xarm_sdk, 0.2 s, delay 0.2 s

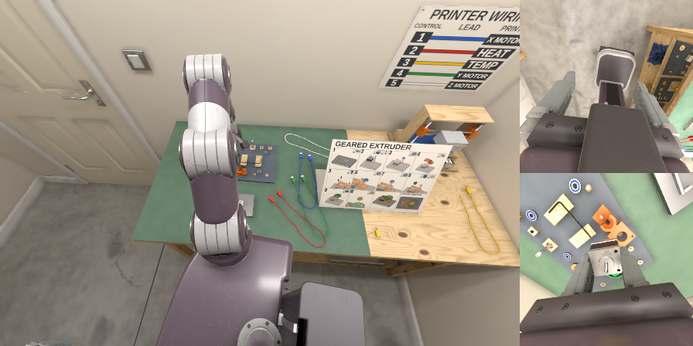R 168 -584 975, -1 -2 -100, 37 93 -2, 42. L 387 145 1072, 0 0 -100, 0 -100 0, 94. Base. Head -79 58. Camera -46 -70 1698, 10 -52 -85, -98 -18 0
right.set_servo_cartesian([167.5, -584.0, 975.3, -178.9, -0.3, 158.5])
right.set_gripper_position(378)
left.set_servo_cartesian([387.3, 145.4, 1072.0, -180.0, 0.1, 0.0])
left.set_gripper_position(850)
base.move(0.0, 0.0, 0.0)
head.move(-79.4, 58.2)

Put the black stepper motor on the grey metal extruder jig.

right.set_servo_cartesian([161.0, -491.4, 983.4, -179.3, -0.3, 121.8])
right.set_gripper_position(287)
left.set_servo_cartesian([387.5, 144.8, 1072.1, -180.0, 0.1, 0.0])
base.move(0.0, -0.2, 0.0)
